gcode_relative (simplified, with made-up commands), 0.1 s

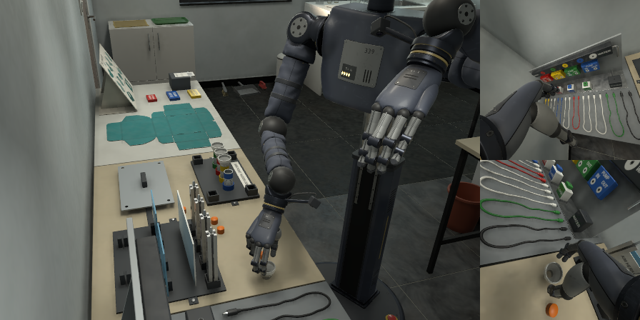R 530 38 855, 0 0 -100, 96 28 0, 61, tips 15 9 124, 24 84 126, 6 85 125, -10 41 66, -22 39 59. L 599 331 1324, 0 0 -100, -100 0 0, 96, tips 15 12 123, 21 -106 124, 4 -106 125, -13 -107 122, -28 -104 102. Base. Camera 1203 595 1638, -63 -62 -48, -70 71 1

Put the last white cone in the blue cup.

T1 G91 G1 X-0.2 Y-0.1 Z-6.2 A0.0 B0.0 C0.0 S60.8
